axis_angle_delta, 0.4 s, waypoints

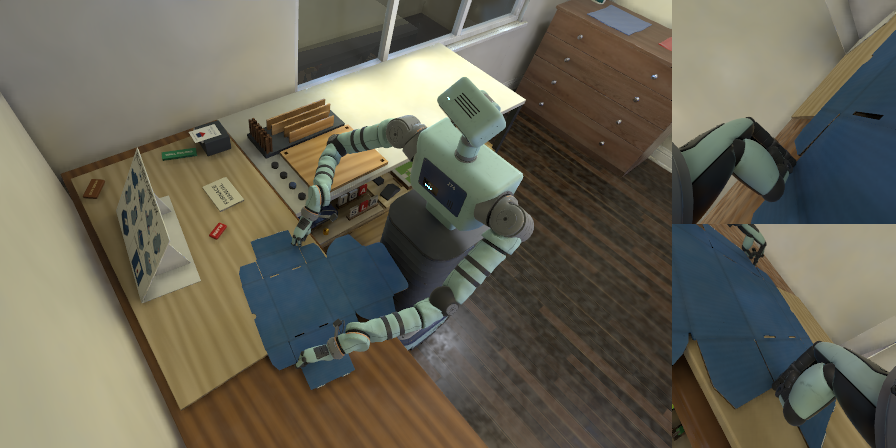R 495 -225 824, 12 4 -99, 95 28 12, 0, tips 18 37 67, 14 40 105, 5 37 62. L 737 138 820, 50 -13 -86, -83 20 -51, 0, tips 18 -37 68, 15 -39 104, 5 -36 62. Base. Camera 973 462 2050, -42 -45 -79, -80 60 9

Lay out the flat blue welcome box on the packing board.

right position: -0.1 0.0 -0.1; rotation: 0.86 0.49 -0.15 0.1; thumb: 0.0 0.0 0.1; index: -0.1 0.5 0.1; middle: 0.0 0.0 0.0
left position: 0.0 -0.1 0.1; rotation: 0.32 -0.86 -0.40 0.1; thumb: 0.1 -0.1 0.1; index: 0.0 -0.1 0.0; middle: 0.0 0.0 0.0
base: -0.8 6.5 0.1
